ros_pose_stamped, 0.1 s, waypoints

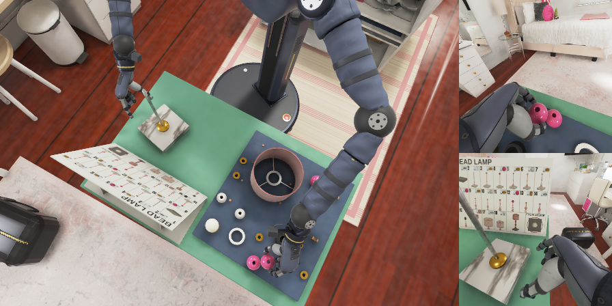R 571 -48 69, -13 56 -82, 97 23 0, 59, tips 15 -4 125, 15 97 125, 6 43 75, -10 41 66, -22 39 59. L 529 672 89, 46 -19 -87, -38 -92 0, 25, tips 15 -18 124, 15 -73 125, 7 -43 67, -10 -40 60, -21 -40 54. Base. Camera 602 554 1081, -18 -24 -95, -80 60 0
right_pose: {position: {x: 0.5708, y: -0.0482, z: 0.0693}, orientation: {x: -0.591, y: -0.749, z: -0.187, w: 0.236}}
right_gripper: {position: 0.0595}
right_thumb: {thumb_x: 0.0150, thumb_y: -0.0040, thumb_z: 0.1248}
right_index: {index_x: 0.0151, index_y: 0.0974, index_z: 0.1254}
right_middle: {middle_x: 0.0062, middle_y: 0.0434, middle_z: 0.0746}
right_ring: {ring_x: -0.0098, ring_y: 0.0407, ring_z: 0.0662}
right_little: {little_x: -0.0216, little_y: 0.0392, little_z: 0.0592}
left_pose: {position: {x: 0.5292, y: 0.6719, z: 0.0891}, orientation: {x: 0.948, y: -0.188, z: 0.252, w: 0.050}}
left_gripper: {position: 0.0249}
left_thumb: {thumb_x: 0.0149, thumb_y: -0.0185, thumb_z: 0.1242}
left_index: {index_x: 0.0147, index_y: -0.0735, index_z: 0.1255}
left_middle: {middle_x: 0.0066, middle_y: -0.0433, middle_z: 0.0671}
left_ring: {ring_x: -0.0096, ring_y: -0.0401, ring_z: 0.0597}
left_little: {little_x: -0.0212, little_y: -0.0398, little_z: 0.0541}
base: {forward: 0.0000, left: 0.0000, turn_left: 0.000}

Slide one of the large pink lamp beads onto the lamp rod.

right_pose: {position: {x: 0.5712, y: -0.0485, z: 0.0701}, orientation: {x: -0.592, y: -0.748, z: -0.187, w: 0.235}}
right_gripper: {position: 0.0592}
right_thumb: {thumb_x: 0.0149, thumb_y: -0.0040, thumb_z: 0.1248}
right_index: {index_x: 0.0146, index_y: 0.0971, index_z: 0.1260}
right_middle: {middle_x: 0.0062, middle_y: 0.0434, middle_z: 0.0747}
right_ring: {ring_x: -0.0098, ring_y: 0.0407, ring_z: 0.0664}
right_little: {little_x: -0.0214, little_y: 0.0392, little_z: 0.0592}
left_pose: {position: {x: 0.5327, y: 0.6403, z: 0.1047}, orientation: {x: 0.949, y: -0.180, z: 0.254, w: 0.050}}
left_gripper: {position: 0.0099}
left_thumb: {thumb_x: 0.0156, thumb_y: -0.0306, thumb_z: 0.1217}
left_index: {index_x: 0.0164, index_y: -0.0599, index_z: 0.1234}
left_middle: {middle_x: 0.0066, middle_y: -0.0433, middle_z: 0.0648}
left_ring: {ring_x: -0.0096, ring_y: -0.0411, ring_z: 0.0575}
left_little: {little_x: -0.0211, little_y: -0.0407, little_z: 0.0527}
base: {forward: 0.0001, left: 0.0000, turn_left: -0.001}
